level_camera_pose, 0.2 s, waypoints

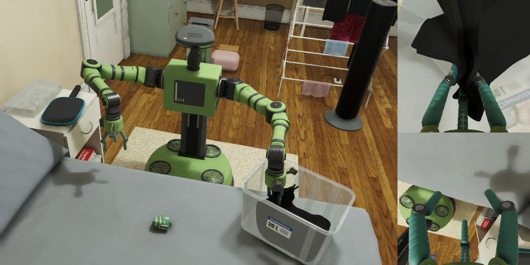R -317 1048 1310, 3 99 -14, -77 -7 -64, 89. L 382 1089 1057, 14 99 -10, 82 -17 -55, 24. Camera 1222, 4 58 81, 100 -6 0
R421762578503599486423493436089 L596772514514599490582483445024

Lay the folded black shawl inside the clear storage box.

L591783515505600497583494444016
